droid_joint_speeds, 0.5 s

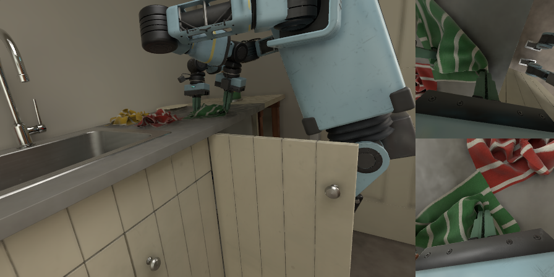R joints 102 8 -95 77 90 -70 -20, 504 58 928, 0 24 -97, 100 -2 0, 3. L joints 109 27 -103 135 63 -84 20, 341 67 949, 30 -6 -95, -95 2 -30, 2. Torso joints 468. Base. Camera -90 838 1064, 56 -79 -26, -83 -55 -12

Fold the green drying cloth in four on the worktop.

[-0.01, 0.00, 0.00, -0.01, -0.01, 0.00, 0.00, 1.00, 0.02, 0.03, 0.03, 0.02, 0.06, 0.00, -0.02, 1.00, 0.000, 0.000, 0.000, 0.000]
